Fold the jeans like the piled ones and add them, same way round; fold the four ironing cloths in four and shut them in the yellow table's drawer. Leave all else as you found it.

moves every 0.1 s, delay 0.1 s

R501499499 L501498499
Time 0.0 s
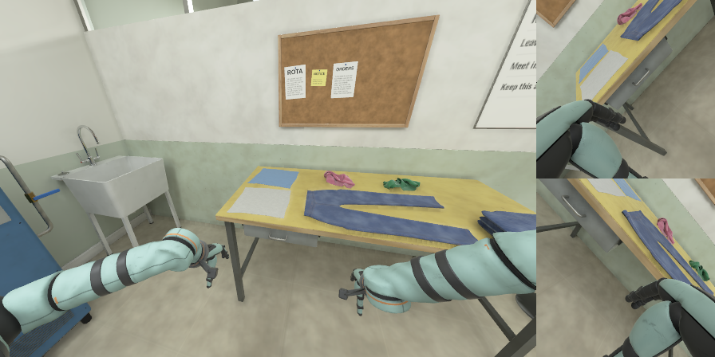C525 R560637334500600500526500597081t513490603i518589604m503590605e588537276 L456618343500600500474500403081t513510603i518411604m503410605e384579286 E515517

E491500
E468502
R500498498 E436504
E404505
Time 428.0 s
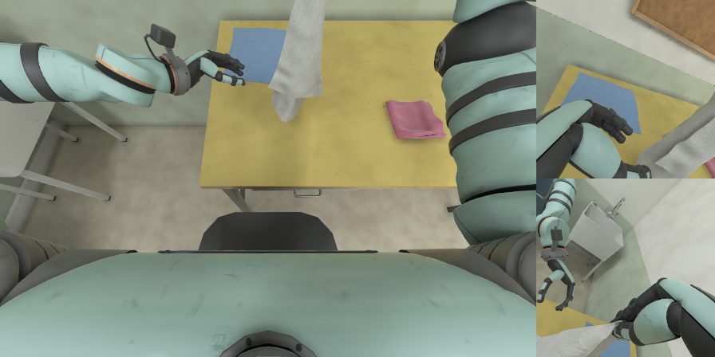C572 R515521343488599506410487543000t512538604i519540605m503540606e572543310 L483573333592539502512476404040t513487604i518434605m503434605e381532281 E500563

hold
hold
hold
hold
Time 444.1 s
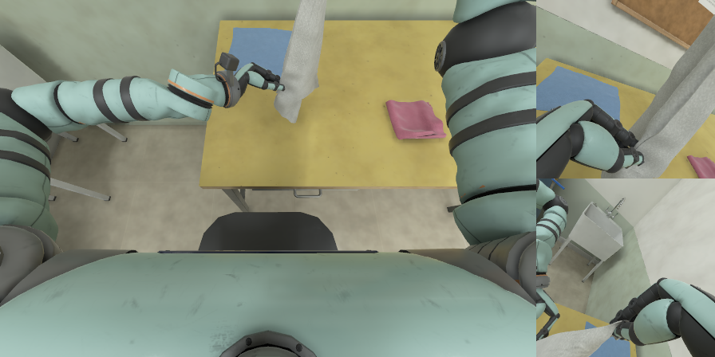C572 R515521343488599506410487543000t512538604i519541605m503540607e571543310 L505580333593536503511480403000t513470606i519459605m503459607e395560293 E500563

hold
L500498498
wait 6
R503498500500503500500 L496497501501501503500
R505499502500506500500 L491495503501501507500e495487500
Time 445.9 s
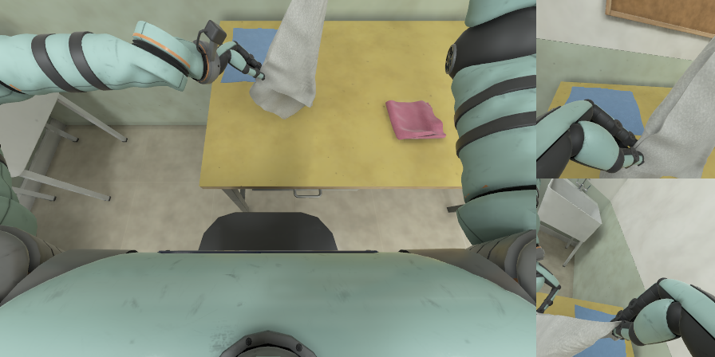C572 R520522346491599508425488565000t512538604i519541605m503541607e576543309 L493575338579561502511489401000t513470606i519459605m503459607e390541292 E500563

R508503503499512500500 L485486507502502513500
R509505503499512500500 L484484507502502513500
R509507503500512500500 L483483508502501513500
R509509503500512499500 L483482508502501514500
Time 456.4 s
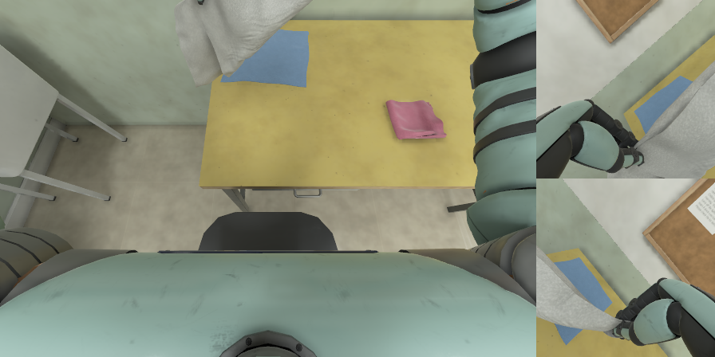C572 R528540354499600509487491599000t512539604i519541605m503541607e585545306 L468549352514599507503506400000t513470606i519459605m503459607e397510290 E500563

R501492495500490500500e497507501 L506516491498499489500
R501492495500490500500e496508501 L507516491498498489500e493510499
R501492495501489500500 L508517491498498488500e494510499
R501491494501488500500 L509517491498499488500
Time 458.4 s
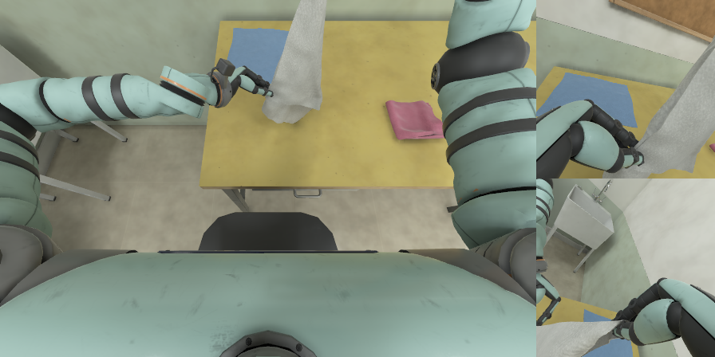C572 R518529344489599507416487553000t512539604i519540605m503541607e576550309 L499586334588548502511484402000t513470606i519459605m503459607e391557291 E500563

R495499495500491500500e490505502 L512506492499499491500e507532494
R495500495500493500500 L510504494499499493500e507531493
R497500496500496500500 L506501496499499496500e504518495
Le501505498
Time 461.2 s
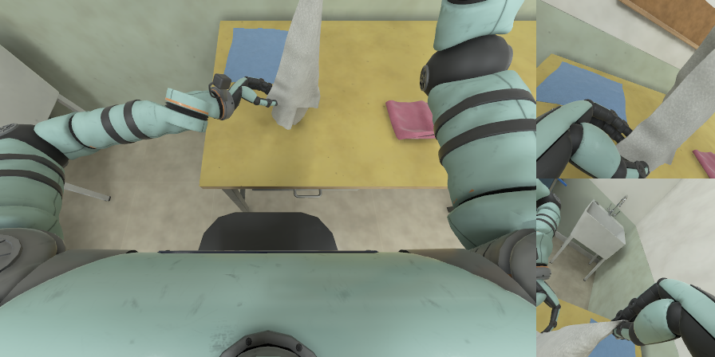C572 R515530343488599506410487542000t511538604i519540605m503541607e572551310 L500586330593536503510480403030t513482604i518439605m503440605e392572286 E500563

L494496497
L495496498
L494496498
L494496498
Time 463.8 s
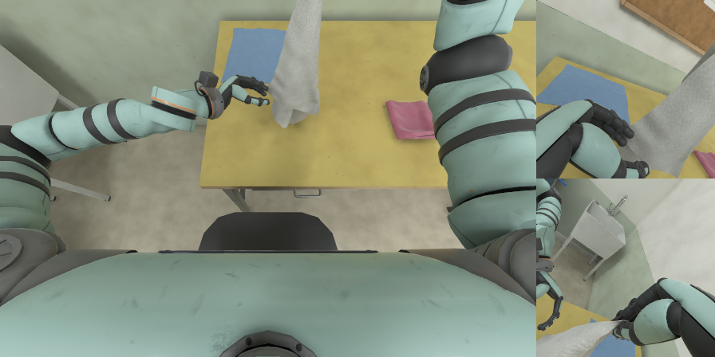C572 R515530343488599506410487542000t511538604i519540605m503541607e572551310 L496584329593536503510480403030t513482604i518439605m503440605e387569283 E500563

L491496504501505501500t500492498i500505499m500502499
L488496507502507501500t500499500i500502500m500501500
L489496509502508500500t500495499i500503499m500502500
L493498512502510501500t501485496i499510498m500506499
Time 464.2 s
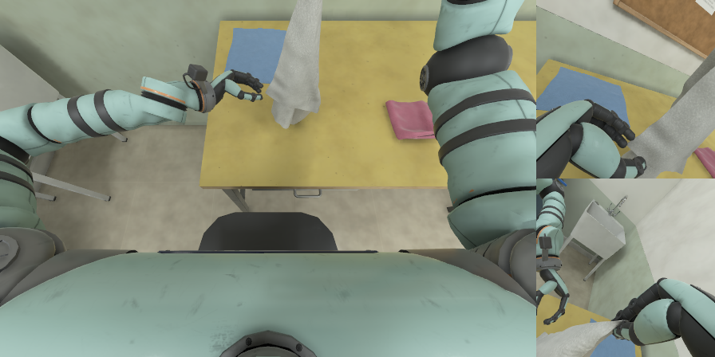C572 R515530343488599506410487542000t511538604i519540605m503541607e572551310 L492584332593536496503483402023t513478604i518443605m503442605e384563282 E500563

L498500516503511501500t500499500i500501500m500501500
L503502518503511501500t501489497i500508498m500504499
L506504516503509501500t499508503i500495502m500498501
L509505510502505500500i500496501
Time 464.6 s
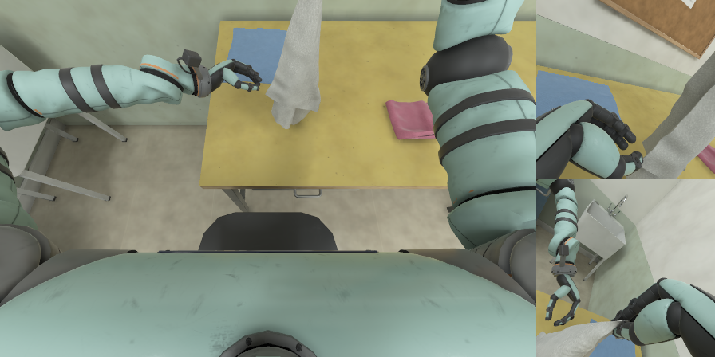C572 R515530343488599506410487542000t511538604i519540605m503541607e572551310 L491585339591538482487486402010t513470602i518449604m503446604e385551287 E500563

L513506502t499509502
L515506497
L515504494500500501500
L514503494
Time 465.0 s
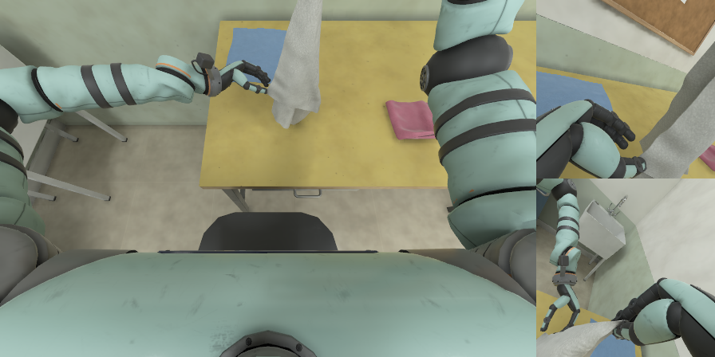C572 R515530343488599506410487542000t511538604i519540605m503541607e572551309 L497588340590538480484487402021t512478604i518444605m503444605e390552291 E500563

R501498499 L512503494
L507501496
L503499498
hold
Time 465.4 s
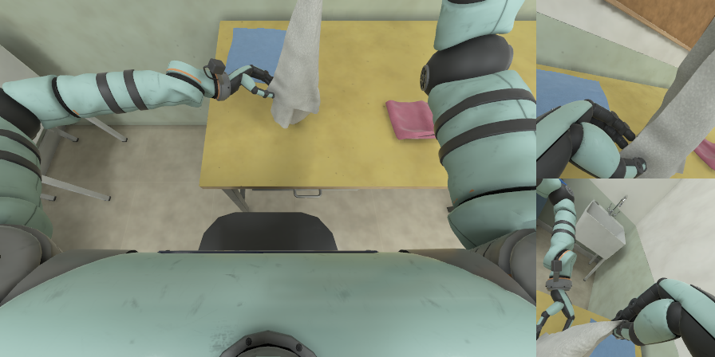C572 R515530343488599506410487542000t511538604i519540605m503541607e572551309 L501589339590538480484487402022t512478604i518444605m503444605e392557292 E500563

hold
hold
hold
hold
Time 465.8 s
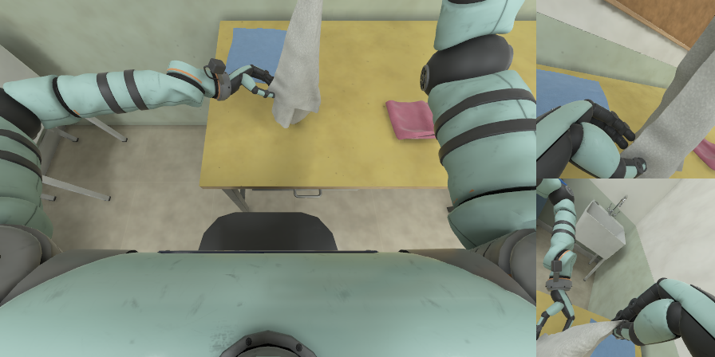C572 R515530343488599506410487542000t511538604i519540605m503541607e572551310 L501589339590538480484487402022t512478604i518444605m503444605e393557292 E500563

hold
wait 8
Lt500499500i500501500m500501500
Lt500495500i500504500m500505500
hold
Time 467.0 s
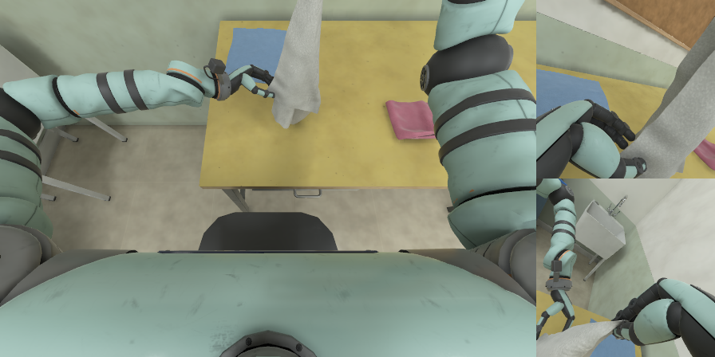C572 R515530343488599506410487542000t511538604i519540605m503541607e572551310 L501589339590538480484487402021t512478604i518444605m503444605e393557292 E500563

Li500504500m500505500
Lt500496500i500504500m500505500
Li500504500m500505500
Lt500497500i500505500m500505500
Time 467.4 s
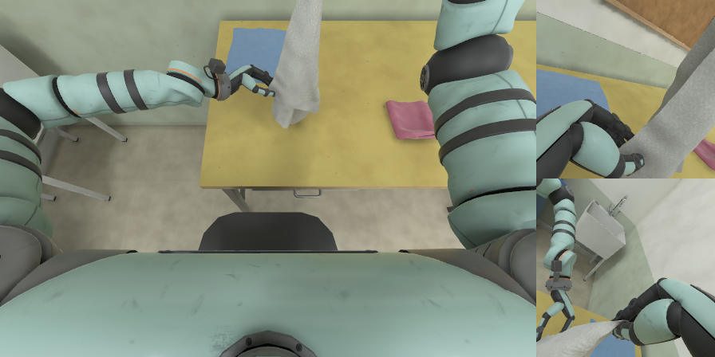C572 R515530343488599506410487542000t511538604i519540605m503541607e572551310 L501589339590538480484487402010t512472604i518449605m503450605e393557292 E500563

Lt500496500i500505500m500505500
Li500505500m500505500
Lt500496500i500505500m500505500
Lt500496500i500505500m500506500
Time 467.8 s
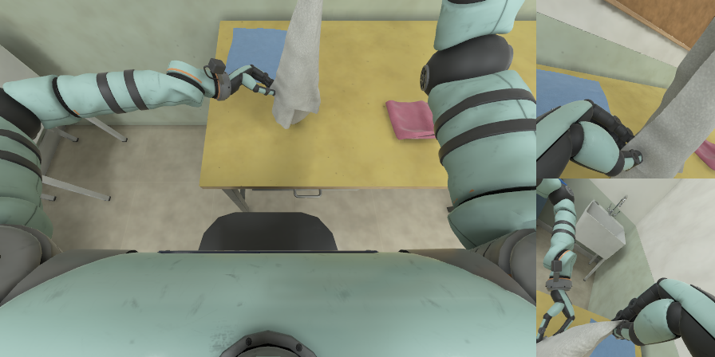C572 R515530343488599506410487542000t511538604i519540605m503541607e572551310 L501589339590538480484487402001t513469604i518454605m503456605e393557292 E500563

Lt500496500i500505499m500505500
Lt500495500i500506498
Lt500493500
Lt502487496i499508497m501506497
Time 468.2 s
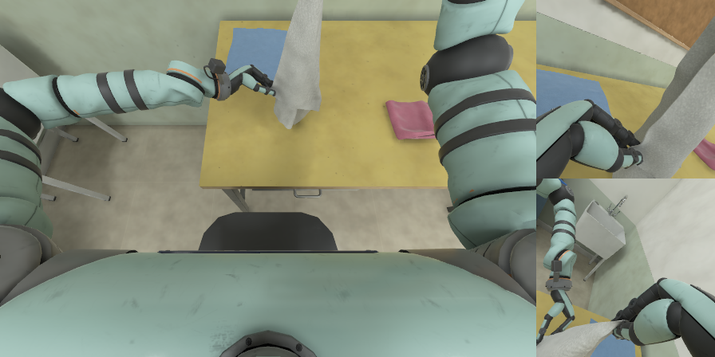C572 R515530343488599506410487542000t511538604i519540605m503541607e572551310 L501589339590538480484487402000t512469606i518457605m503460607e393557292 E500563

Lt504474488i498516493m501510494
Lt506463478i496524487m502514491
Li497524486
hold
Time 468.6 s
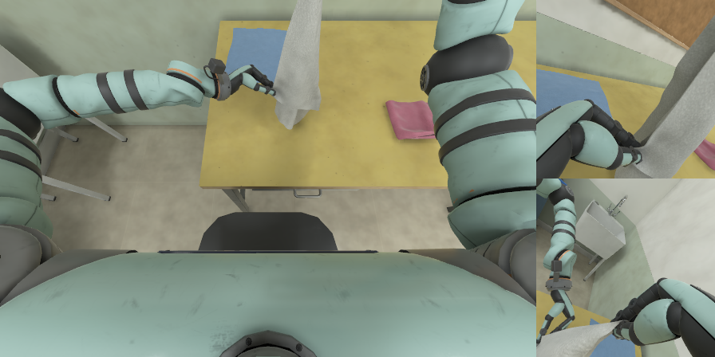C572 R515530343488599506410487542000t511538604i519540605m503541607e572551310 L501589339590538480484487402000t512467605i518459605m504462605e393557292 E500563

hold
hold
hold
hold
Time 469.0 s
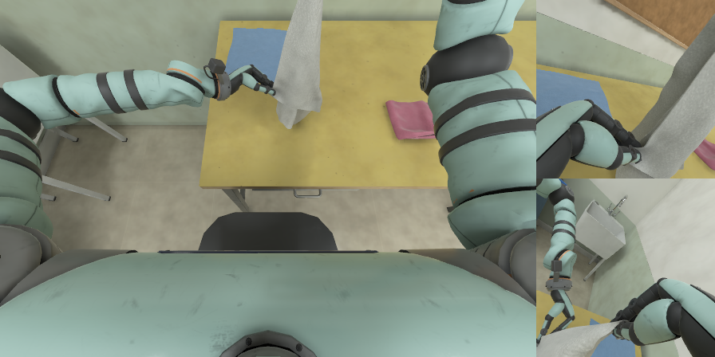C572 R515530343488599506410487542000t511538604i519540605m503541607e572551310 L501589339590538480484487402000t511467605i518459605m503462605e393557292 E500563

hold
hold
hold
hold
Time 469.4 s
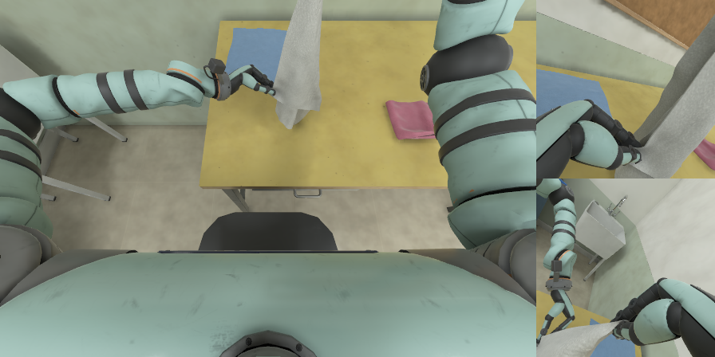C572 R515530343488599506410487542000t511538604i519540605m503541607e572551310 L501589339590538480484487402000t511467605i518459605m503462605e393557292 E500563

hold
hold
hold
hold
R503494500500503500500 L496493500501500503500
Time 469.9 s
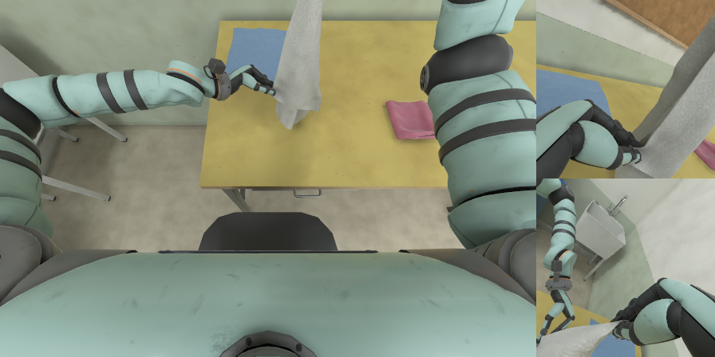C572 R515530343488599506410487542000t511538604i519540605m503541607e572551310 L501589339590538480484487402000t511467605i518459605m503462605e393557292 E500563

R505490501500507500500 L491486501502499507500
R507489502500509500500 L488483502503499509500
R508490502500510500500 L487482503503499510500e498459502
R508490503500510500500 L487481504502499511500e501456502
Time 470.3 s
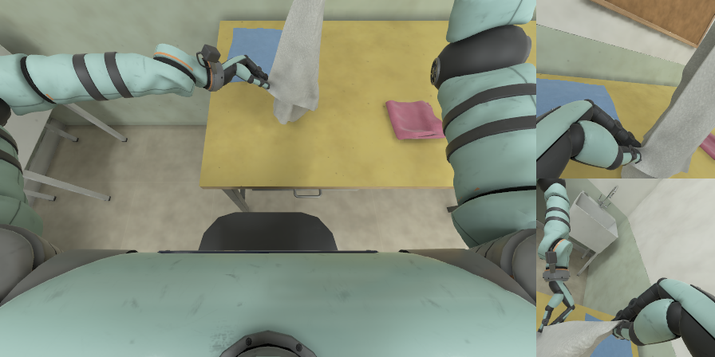C572 R517527344489599506415487552000t512539604i519540605m503541607e574548309 L496584340586548483486489402000t511467605i518459605m503462605e391548292 E500563

R508491503500511500500 L487480504502499512500e501459499
R508493503500512500500 L486479504503499512500e503460497
R508494503500512499500 L486479504503499512500
R508496503500512499500 L486478504503499513500
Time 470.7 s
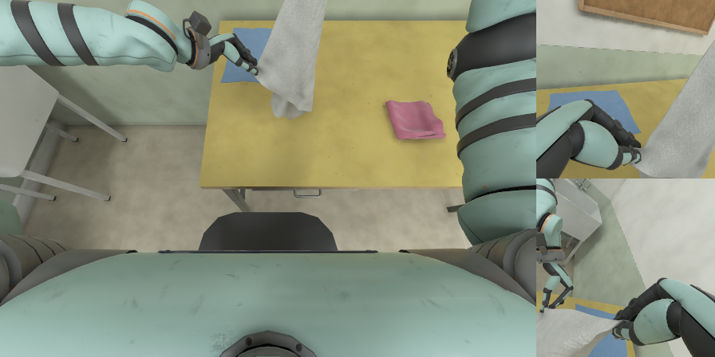C572 R521524346490599508426488566000t512538604i519541605m503541607e577544309 L489576343576563486490490401000t511467605i518459605m503462605e391530291 E500563

R508498503500512500500 L485477504504499513500
R509500504500513500500 L485476504504499513500
R509502504499513500500 L484476505503499514500
R509505503499513500500e505502499 L484475506503499514500
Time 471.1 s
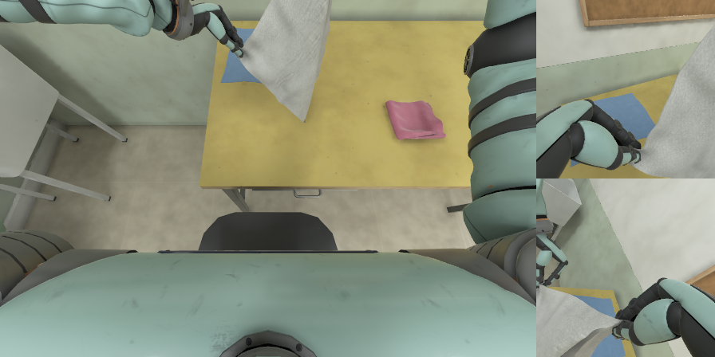C572 R524524348493599509440489579000t512538604i519541605m503541606e581542308 L482567345563577491493494400000t511466605i518459605m503462605e391517288 E500563

R509507503500513499500e504504499 L485475505504498514500
R507508503500513499500e505503498 L486477505504498514500
R506508503500513500500e504501498 L487477505503499514500
R503509503500513500500e502502499 L490479505503499513500
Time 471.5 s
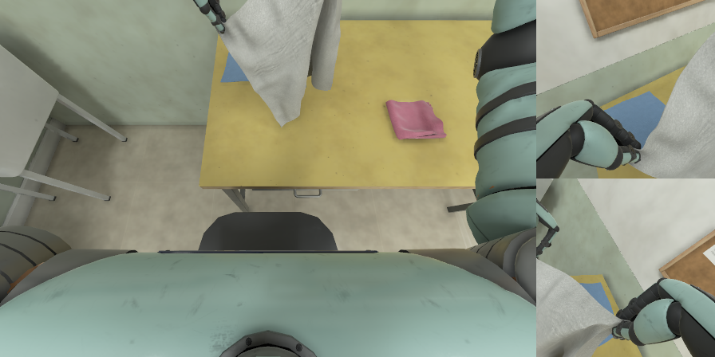C572 R528528350495599509457490589000t512538604i519541605m503540606e584542307 L474557348545589497496498400000t511466605i518459605m503462605e393508284 E500563

R501509503499513499500 L492482505504498513500
R500510503499513499500 L493484505504498513500
R500510503500512500500 L493484505503499512500
R500511503500511500500 L494485505503499512500
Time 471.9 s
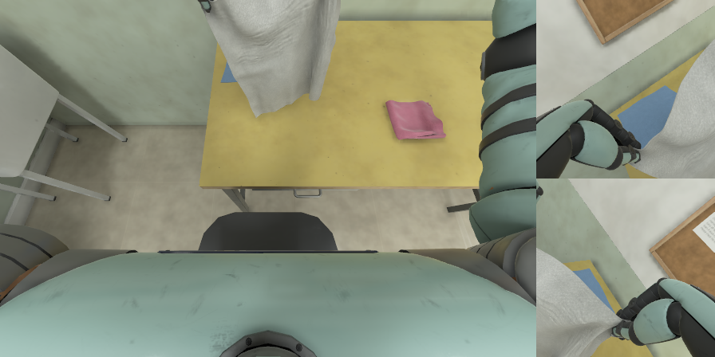C572 R528533352498600509475491596000t512538604i519541605m503540607e586541306 L470550351527596502498503400000t511466605i518459605m503461606e396501284 E500563

R499512503500511500500 L495487504503499512500
R499512502500510500500 L496488504503499511500
R499511502500510500500e496505502 L497489504503499510500
R499511502500509500500 L498491503503499509500
